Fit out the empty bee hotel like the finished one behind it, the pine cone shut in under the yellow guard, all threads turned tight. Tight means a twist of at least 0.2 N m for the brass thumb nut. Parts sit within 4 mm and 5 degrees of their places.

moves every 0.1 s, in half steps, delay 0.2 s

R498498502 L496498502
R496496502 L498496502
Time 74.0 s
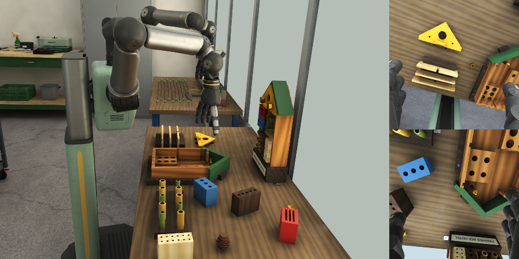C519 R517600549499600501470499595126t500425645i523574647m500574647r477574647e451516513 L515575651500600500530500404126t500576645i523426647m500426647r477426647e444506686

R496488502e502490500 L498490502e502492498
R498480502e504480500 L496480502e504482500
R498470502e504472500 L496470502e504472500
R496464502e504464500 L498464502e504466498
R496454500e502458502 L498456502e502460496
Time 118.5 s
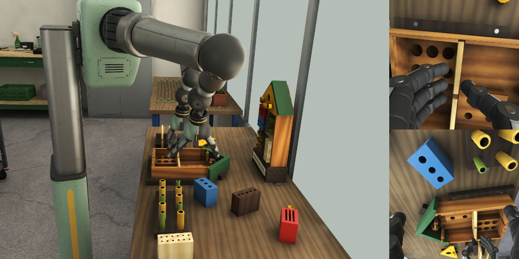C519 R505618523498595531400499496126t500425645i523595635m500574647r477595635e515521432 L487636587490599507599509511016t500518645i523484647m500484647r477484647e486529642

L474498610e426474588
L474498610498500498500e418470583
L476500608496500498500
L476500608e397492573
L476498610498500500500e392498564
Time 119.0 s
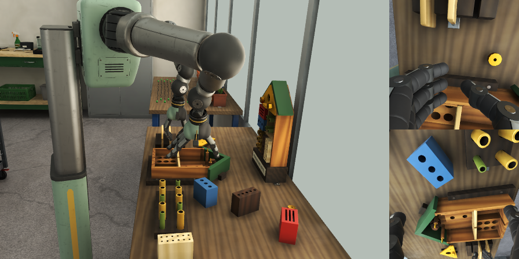C519 R505618523498595531400499496126t500425645i523595635m500574647r477595635e515521432 L481636616492600504599508511016t500518645i523484647m500484647r477484647e467522667

L473498612498500500500
L476500608496500498500e393500542
L476502608496500498500e396506533
L475508600e419502521
L485528565498500498500
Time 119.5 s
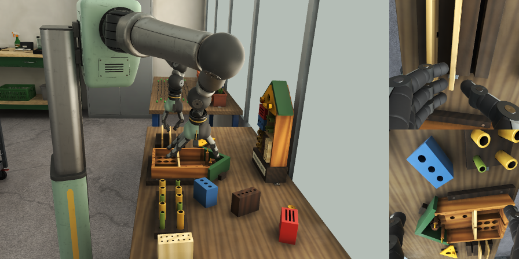C519 R505618523498595530400499496126t500425645i523595635m500574647r477595635e515521432 L476636646493600501599507510016t500518645i523484647m500484647r477484647e438521684

L495550526
L500550504
L500536498
L498518498
hold
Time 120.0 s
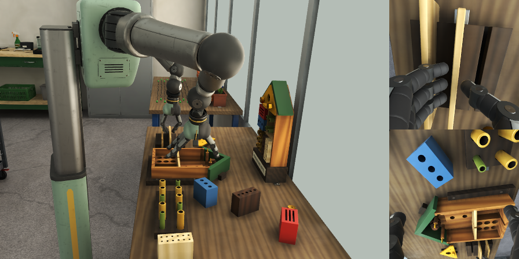C519 R505618524498595530400499496126t500425645i523595635m500574647r477595635e515521432 L474645658494600499599506510016t500518645i523484647m500484647r477484647e429524687

hold
hold
hold
hold
L500498498
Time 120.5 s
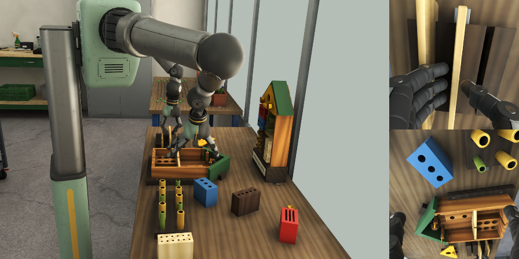C519 R505618523498595530400499496126t500425645i523595635m500574647r477595635e515521432 L474647658494600499599506510016t500518645i523484647m500484647r477484647e429526686

L500498498
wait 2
Lt500497500i500503500m500504500r500504500
Lt500496500i500505500m500506500r500506500
hold
Lt500496501i500505500m500506500r500506500
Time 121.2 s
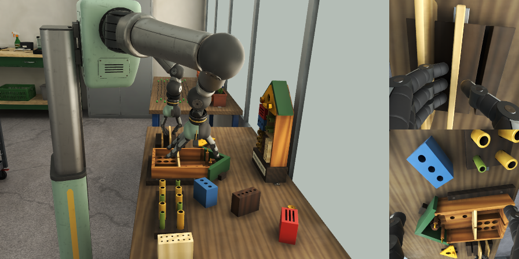C519 R505618523498595530400499496126t500425645i523595635m500574647r477595635e515521432 L474647658494600499599506510016t500517645i523484647m500484647r477484647e430526686

Lt500496501i500505500m500506500r500506500
Lt500501500i500505500m500503499r500501499
Li500505500m500500499
Lt500493497i500502499m500504498r500505498
Lt500483493i500505497m500508497r500509497
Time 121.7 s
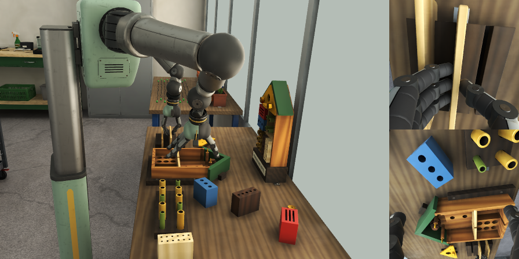C519 R505618523498595530400499496126t500425645i523595635m500574647r477595635e515521432 L474647658494600499599506510006t500515646i523491647m500491648r477491648e430526686

L498494498t500475488i500509495m500512495r500513495
L498478498t500475488i500511495m500513495r500514495
L500456500t500477488r500514494
L500432498i500511495m500514494
L503418490
